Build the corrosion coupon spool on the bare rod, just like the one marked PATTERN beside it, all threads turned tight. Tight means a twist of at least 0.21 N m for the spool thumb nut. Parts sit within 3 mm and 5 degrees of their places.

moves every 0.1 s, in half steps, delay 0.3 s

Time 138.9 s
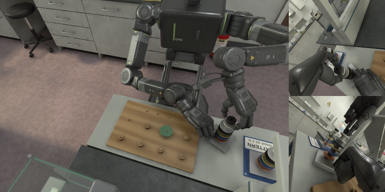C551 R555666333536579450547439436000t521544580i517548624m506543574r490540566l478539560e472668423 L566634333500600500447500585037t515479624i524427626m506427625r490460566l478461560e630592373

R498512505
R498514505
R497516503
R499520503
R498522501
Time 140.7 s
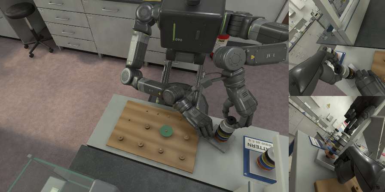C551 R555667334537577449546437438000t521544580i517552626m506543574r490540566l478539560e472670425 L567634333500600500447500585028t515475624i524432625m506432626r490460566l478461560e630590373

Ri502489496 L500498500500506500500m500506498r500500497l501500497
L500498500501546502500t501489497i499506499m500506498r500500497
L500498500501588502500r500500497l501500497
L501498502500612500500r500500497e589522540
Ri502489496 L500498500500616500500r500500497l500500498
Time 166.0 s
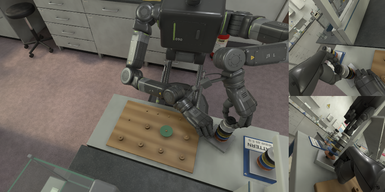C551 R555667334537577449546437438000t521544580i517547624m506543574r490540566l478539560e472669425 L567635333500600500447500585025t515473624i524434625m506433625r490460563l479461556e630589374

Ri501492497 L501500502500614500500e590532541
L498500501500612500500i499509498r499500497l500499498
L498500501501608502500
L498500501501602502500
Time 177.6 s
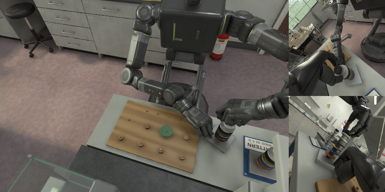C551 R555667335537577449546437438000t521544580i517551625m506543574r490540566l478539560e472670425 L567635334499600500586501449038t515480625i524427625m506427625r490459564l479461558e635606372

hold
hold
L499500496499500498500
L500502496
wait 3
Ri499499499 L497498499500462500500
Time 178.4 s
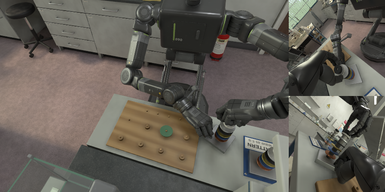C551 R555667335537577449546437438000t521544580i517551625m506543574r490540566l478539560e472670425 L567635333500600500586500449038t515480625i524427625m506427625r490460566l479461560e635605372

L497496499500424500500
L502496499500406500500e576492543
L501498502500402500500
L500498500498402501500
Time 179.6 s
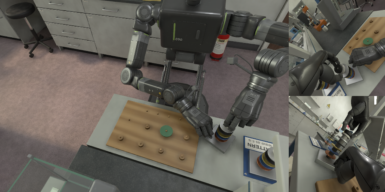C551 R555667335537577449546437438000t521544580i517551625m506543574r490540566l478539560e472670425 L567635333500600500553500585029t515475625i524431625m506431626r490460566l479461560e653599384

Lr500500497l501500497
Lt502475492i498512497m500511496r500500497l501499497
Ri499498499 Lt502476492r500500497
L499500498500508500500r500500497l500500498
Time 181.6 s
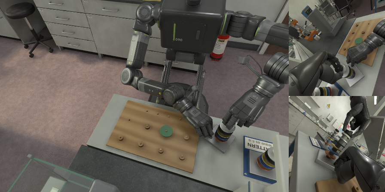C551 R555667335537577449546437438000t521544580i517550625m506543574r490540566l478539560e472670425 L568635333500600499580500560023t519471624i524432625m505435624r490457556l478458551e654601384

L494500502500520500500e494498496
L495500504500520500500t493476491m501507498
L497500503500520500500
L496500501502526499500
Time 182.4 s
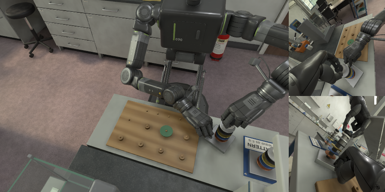C551 R555667335537577449546437438000t521544580i517551625m506543574r490540566l478539560e472670425 L567635333500600500594500535023t518471624i524432625m505435625r490457556l478458551e652602383

L498498501500498500500
hold
Lt500478492m500505498
Ri499500499
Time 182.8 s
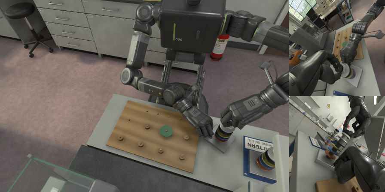C551 R555667334537577449546437438000t521544580i517550625m506543574r490540566l478539560e472670425 L567635332499600499599501515021t511470623i524432625m506436624r490457556l478458551e650604381

Lt502479493i498515496
R497530497 Lt502483495i498512497m500505498
Lt501493498i499505499m500502499
Lt499500500i500499500m500499500
Lt500501500m500499500
Lt500501500i500498500m500498500
Lt500502500i500498500m500498500
Lt500506500i500495500m501495500r500501501l500500501
L498500501t502507500i500497500m501493500r500502504l500502504
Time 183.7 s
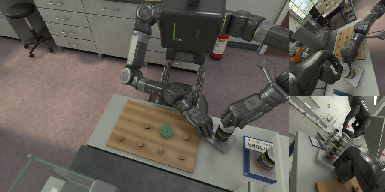C551 R555667334537577449546437438000t521544580i517551625m506543574r490540566l478539560e472670425 L567635332499600499598501520025t511472624i524430626m505434625r490457556l478458551e651604381

Lt503506501i500499500l500501503
Lt503503501i500501500r500501506l501502505
Lt502501501m500500501l500500503
Lt502500500r500500504l500500503
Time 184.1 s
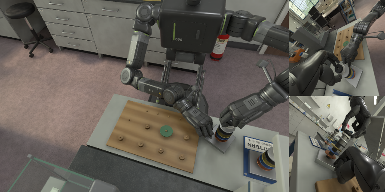C551 R555667335537577449546437438000t521544580i517551625m506543574r490540566l478539560e472670425 L567635333499600499598501520036t512478624i524426626m506428625r490459558l478459553e651604381

Lr500500502l500500502
Lr500500502
Ll501500501
Lr500500502l501500501
Lt500495500i500506500m500506500r500501501l501501501
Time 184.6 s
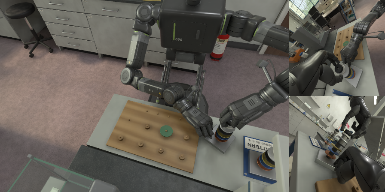C551 R555667335537577449546437438000t521544580i517551625m506543574r490540566l478539560e472670425 L567635333499600499598501520038t515480624i524426626m506427626r490459564l478460558e651604381

L498500501502500499500t500490500i500511500m500511500
L498500501504500499500t500495499i499503499m500503499
Lt501487497i499506498m500505497r500500498l500500498
Lt502478493i498510496m499509495r500500497
Lt503476492i499512496m499511495r500500497l501500497
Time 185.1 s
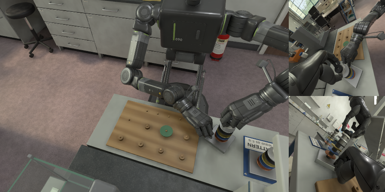C551 R555667335537577449546437438000t521544580i517551625m506543574r490540566l478539560e472670425 L567635333500600500598501520027t515474624i524432626m506433626r490460566l479461559e650604381

Lt503476492i498514496m500512496r500500497l501499497
Lm500512496r500500497
Lr500500497l500500498
L498498501500506500500r500500497l500500498
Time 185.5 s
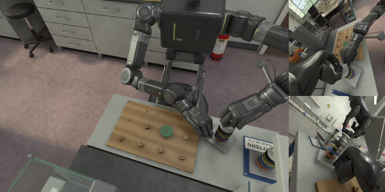C551 R555667335537577449546437438000t521544580i517551625m506543574r490540566l478539560e472670425 L567635333500600501598500520024t514471623i524432625m506433624r490460563l479461557e650604381

L498498501500516500500
L498498501500524500500r500499497l500499498
Ri499499499 L498498501500528500500
L498498501500530500500
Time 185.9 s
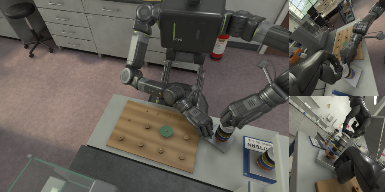C551 R555667335537577449546437438000t521544580i517551625m506543574r490540566l478539560e472670425 L567635333500600500598500517024t515472624i523432625m506434624r490460559l479460554e650604381

L498498501500530500500t500476492m500510497r500499499l500499499
L499500503500530500500
L499500503500532500500
L499500503500528500500t496476491m501508496r499499499e480496489
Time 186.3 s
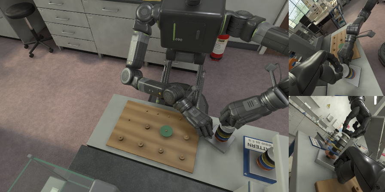C551 R555667334537577449546437438000t521544580i517551625m506543574r490540566l478539560e472670425 L567635332500600500600500498023t518472624i523432625m505435624r490459557l478459552e647605379

L499500503502520499500
L499498503501514497500t493477491m501507497r499498499
L500500504499512498500
L500498504500512500500t491478492i499515496
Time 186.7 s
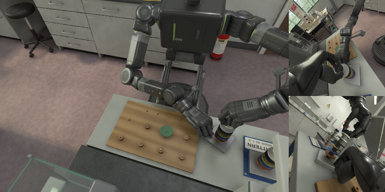C551 R555667334537577449546437438000t521544580i517550625m506543574r490540566l478539560e472670425 L567635332500600500598500479022t521471624i523432625m505436624r490458556l478459551e643606376

L500498500500500500500
hold
Lt490477491
hold
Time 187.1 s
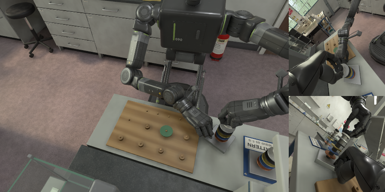C551 R555667334537577449546437438000t521544580i517551625m506543574r490540566l478539560e472670425 L567635332500600500596500473022t520471624i523432625m505436624r489457556l478458551e641605375

hold
Lt493479492i499514496
Lt495490497i500507499m500504499
Lt501500500i499500500m500500501
Lt500501500i499499500m500499500
Lt500501500i500498500m500498500
Lt499501500i500498500m500498500
L498500501t499503500i500497500m500497500
Lt497506500i500497500m501494500r500501502l500501503
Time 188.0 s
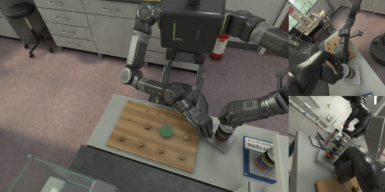C551 R555667334537577449546437438000t521544580i517551625m506543574r490540566l478539560e472670425 L567635332500600500597500475026t520473624i523430626m505434625r489457556l478458551e641605376

Li500499500m501494500r500502506
Lt497503500m501497500r500501504l501502506
Lr501503504
Lr501502504l500500503
Ll500500502
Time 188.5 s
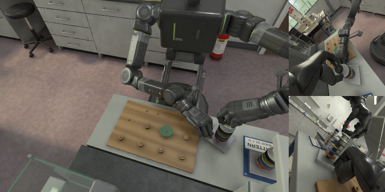C551 R555667335537577449546437438000t521544580i517551625m506543574r490540566l478539560e472670425 L567635332500600500597500475036t517478624i524426626m506428625r490458558l478459553e641605375

Lr500500502
Lr499499502l501501502
hold
L500496500t499504500i500496500m500496500
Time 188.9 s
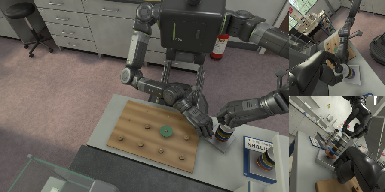C551 R555667334537577449546437438000t521544580i517551625m506543574r490540566l478539560e472670425 L567635332500600500597500475037t516479624i523427626m506427625r491461564l478461558e641605375

R497526497 L500482500t499507500i500493500m500493500r500500501
R497520497 L500466500500498500500
R496504500 L500458504501494502500
R491486506 L503456512503486503500
R479464523i499500500 L507458523507474506500
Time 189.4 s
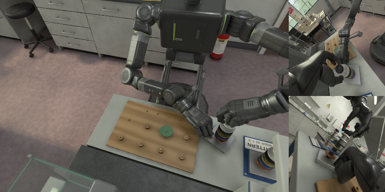C551 R555667334537578449546437438000t521544580i517551625m506543574r490540566l478539560e472670425 L567633332500600500597500475047t515484624i523422626m506422625r490460566l479461560e641605375

R467444546 L509458533507466508500
R456434563i500501500 L510458541506464509500e551490536
R450434570 L513462542506464510500e549490536
R450434570 L514466540508462510500e547496537
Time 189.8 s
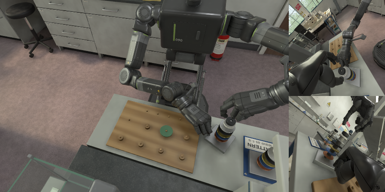C551 R552663337536579450547439436000t521544580i517548624m506543574r490540566l478539560e470669425 L568624335497600503599503488051t515486624i524420626m506420625r490460566l479461560e644602377

R456442563 L512470536510462509500e543496537
R466456548i500502501 L512470536508462510500
R476470531 L511470537508464510500
R487484516 L510472535507468508500
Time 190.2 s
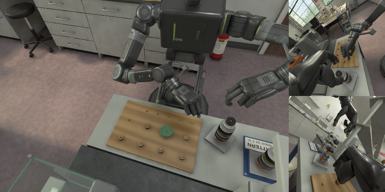C551 R543649351536579450547438437000t521544580i518546624m506543574r490540566l478539560e460667429 L571617343489599506598510515051t515486624i524420626m506420625r490460566l479461560e654601385

R496494506 L507476527507474506500
L504486516503484503500
hold
hold
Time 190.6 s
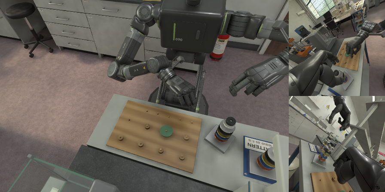C551 R539644356536579450547439436000t521544580i518548625m506543574r490540566l478539560e454664431 L573611350481598508591514539051t515486624i524420626m506420625r490460566l479461560e662600392

hold
hold
hold
L498496505
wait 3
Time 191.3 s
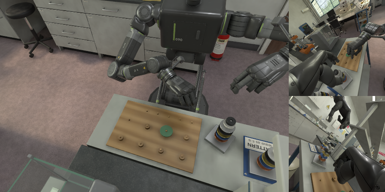C551 R539644356536579450547439436000t521544580i518548625m506543574r490540566l478539560e454664431 L573610351480598508589515544051t515486624i524420626m506420625r490460566l479461560e664600394

hold
hold
hold
hold
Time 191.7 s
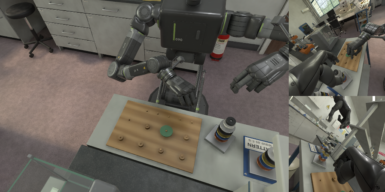C551 R539644356536579450547439436000t521544580i518548625m506543574r490540566l478539560e454664431 L573610351480598508589515544051t515486624i524420626m506420625r490460566l479461560e664600394

hold
hold
hold
hold
